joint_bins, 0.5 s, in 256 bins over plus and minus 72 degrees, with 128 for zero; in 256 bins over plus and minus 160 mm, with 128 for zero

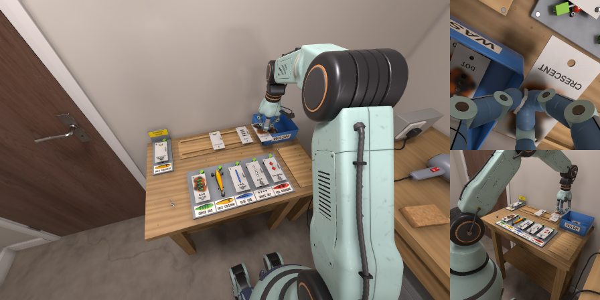R joints 15 30 78 2 63 -105, 539 -143 108, 0 0 -100, 2 100 0, 1, tips 0 -11 146, 6 4 146, -6 4 145. Torso joints 240. Base. Head -16 50. Camera 49 189 621, 62 -18 -77, -28 -96 0

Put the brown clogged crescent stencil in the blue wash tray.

138 152 84 128 148 121 0 128 128 128 128 128 128 128 128 128 128 128 128 128 128 128
